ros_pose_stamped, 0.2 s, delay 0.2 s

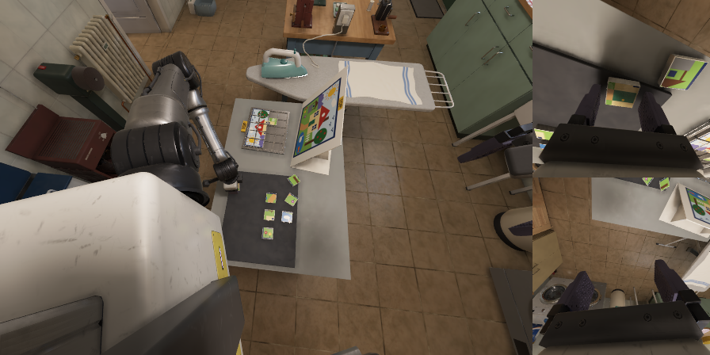R 499 43 588, 0 0 -100, 0 100 0, 94. L 99 350 37, 0 -1 -100, 17 98 -1, 60. Base. Head 75 69. Camera 174 54 813, 9 35 -93, 97 -26 0
right_pose: {position: {x: 0.4991, y: 0.0427, z: 0.5884}, orientation: {x: 0.000, y: 1.000, z: 0.001, w: 0.000}}
right_gripper: {position: 0.0940}
left_pose: {position: {x: 0.0990, y: 0.3496, z: 0.0373}, orientation: {x: 0.087, y: 0.996, z: -0.003, w: 0.001}}
left_gripper: {position: 0.0599}
base: {forward: 0.0000, left: 0.0000, turn_left: 0.000}
head: {pan: 1.309, tilt: 1.199}

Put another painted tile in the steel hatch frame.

right_pose: {position: {x: 0.4992, y: 0.0427, z: 0.5885}, orientation: {x: 0.000, y: 1.000, z: 0.001, w: 0.000}}
left_pose: {position: {x: 0.0991, y: 0.3495, z: 0.0248}, orientation: {x: 0.087, y: 0.996, z: -0.002, w: -0.002}}
head: {pan: 1.309, tilt: 1.197}
